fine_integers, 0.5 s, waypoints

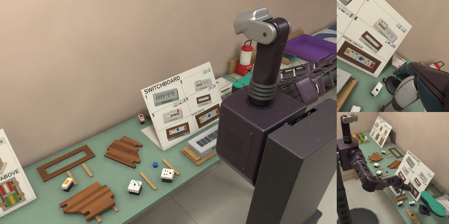R 381 -388 936, 6 2 -100, 97 -22 5, 81, tips 13 -10 103, 18 89 104, 3 90 105, -11 90 102, -24 88 86. Base. Camera -311 535 1713, 66 -45 -60, -58 -81 -2
38081,-38804,93624,24311,19505,894,8060,1256,-1043,10327,1772,8906,10425,335,8968,10526,-1051,9000,10215,-2364,8791,8572,0,0,0

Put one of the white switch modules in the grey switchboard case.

36208,-40707,93281,25237,18732,75,8060,1252,-1034,10329,1776,8898,10428,330,8961,10529,-1056,8989,10218,-2367,8783,8577,0,-1,0
